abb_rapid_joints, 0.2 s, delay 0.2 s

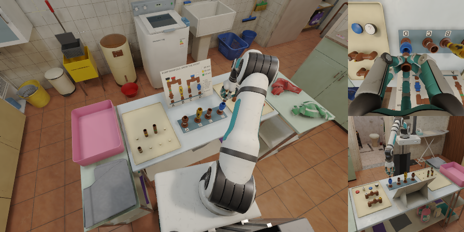R joints 30 56 72 0 52 -77, 631 -331 200, 0 0 -100, 69 73 0, 19, tips 0 -18 146, 17 -6 147, 11 14 147, -10 14 147, -16 -5 146. Torso joints 863. Base. Camera 14 170 978, 56 -12 -82, -20 -98 0
MoveAbsJ [30.2,56.4,71.7,0.1,51.7,-77.0], vmax, fine, tool0;
g_MoveTo 19.3;
Set_thumb [0.0,-17.6,146.1];
Set_index [16.9,-5.7,147.0];
Set_middle [10.9,14.2,146.5];
Set_ring [-10.0,14.4,146.7];
Set_little [-16.2,-5.5,146.0];
Set_torso [862.6];
Set_base [0.0,0.0,0.0];

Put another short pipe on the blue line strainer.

MoveAbsJ [30.4,59.4,71.1,0.7,49.7,-77.6], vmax, fine, tool0;
g_MoveTo 3.9;
Set_thumb [1.0,-8.1,140.7];
Set_index [-0.1,-0.3,137.0];
Set_middle [-0.2,2.2,137.5];
Set_ring [1.8,3.9,138.5];
Set_little [-3.7,-2.3,139.5];
Set_base [-0.2,-0.2,0.0];
